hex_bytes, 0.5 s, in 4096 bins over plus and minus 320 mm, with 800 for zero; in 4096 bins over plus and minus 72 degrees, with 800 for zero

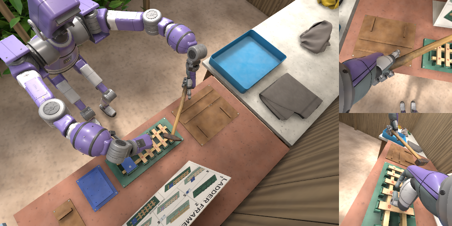R -61 904 259, -6 99 13, 89 0 46, 4, tips 18 33 106, 18 61 108, 6 44 75, -10 40 66. L 110 863 545, -70 70 -13, -70 -65 28, 0, tips 64 -97 79, 22 -39 63, 6 -41 53, -12 -40 47. Base. Camera 1770, 7 90 42, 100 -8 0

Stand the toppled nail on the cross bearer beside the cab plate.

7EA7FF882800800800F47800800800800800800800800800800800800800803801800800800FFF800800800800800800800800800800800800800800800
